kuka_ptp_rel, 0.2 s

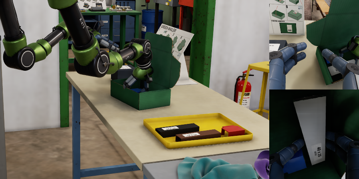R joints -20 25 73 -1 -70 -145, 603 24 828, -23 30 -93, -95 12 28, 43, tips 0 -29 145, 12 30 147, -12 32 147. L joints 17 8 107 69 -96 44, 628 194 1010, 79 -39 -47, -44 -90 1, 32, tips 0 25 145, 12 -23 146, -12 -24 147. Torso joints 628. Base. Camera -621 -1474 1384, 61 74 -26, 78 -63 3

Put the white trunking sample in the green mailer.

R: PTP_REL {A1 0.01, A2 0.03, A3 -0.05, A4 0.01, A5 0.01, A6 -0.01}
R: GRIP(56.9)
R: SET_thumb({thumb_x 0.0, thumb_y -4.1, thumb_z 0.4})
R: SET_index({index_x 0.0, index_y 3.7, index_z -0.1})
L: GRIP(32.2)
